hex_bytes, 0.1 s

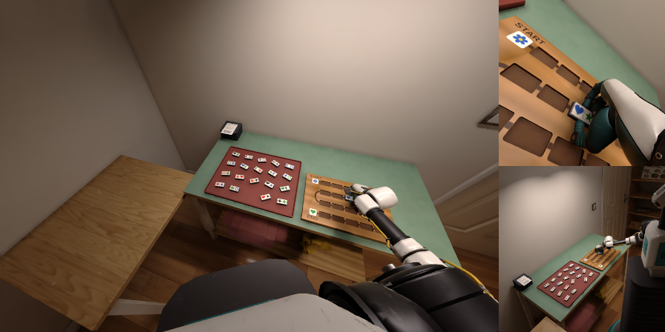R 491 725 415, -1 100 0, 30 0 95, 14, tips 17 27 106, 18 66 107, 6 45 63, -10 42 56, -22 42 50. Base. Camera 744, 0 75 66, 100 0 0

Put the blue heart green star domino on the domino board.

800800800800800800FFF8007DF807800820813800800800800800800800800800800800800
